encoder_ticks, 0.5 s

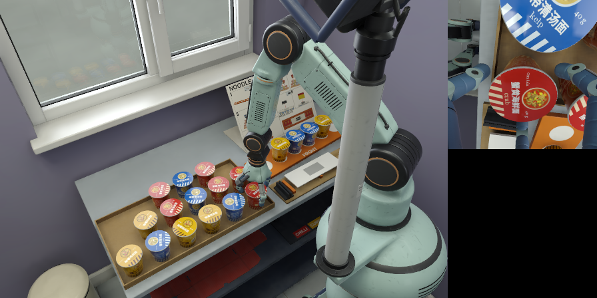R joints -18 43 126 -13 7 48, 355 120 70, 1 0 -100, 95 -30 1, 91, tips 0 -54 147, 47 27 147, -46 26 146. Torso joints 322. Base. Camera -333 659 1014, 65 -39 -65, -55 -84 -4
1840,2535,3486,1904,2125,2597,91,0,-54,147,47,27,147,-46,26,146,322,0,0,2048

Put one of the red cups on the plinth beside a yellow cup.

1840,2534,3488,1903,2124,2598,81,0,-49,147,43,25,147,-41,24,146,322,0,0,2048
